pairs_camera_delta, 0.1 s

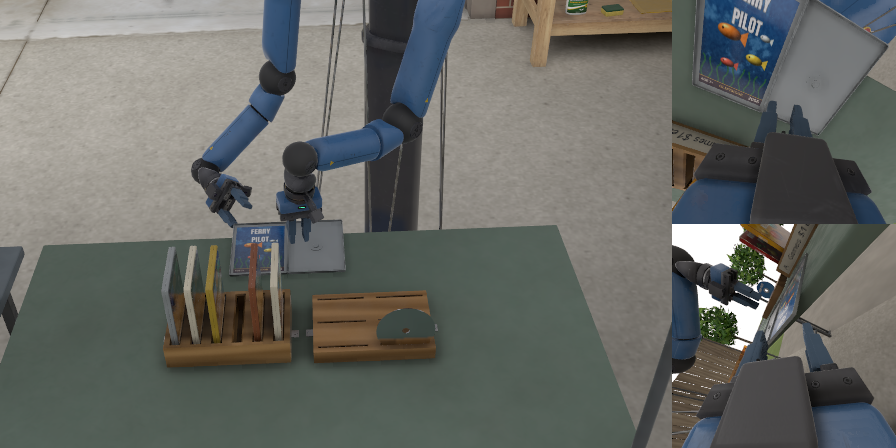R -243 -24 2113, 50 53 -68, -52 82 26, 52. L -87 26 1933, -4 73 68, 96 -15 23, 22. Base. Camera 1303, -2 -78 -63

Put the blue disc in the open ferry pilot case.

R: position x=+0 y=+0 z=+0 | L: position x=+30 y=+11 z=-40 rotation rx=+2.6 ry=-7.9 rz=-3.8 grip=+3 | base forward=+0 left=+0 turn_left=+0.0
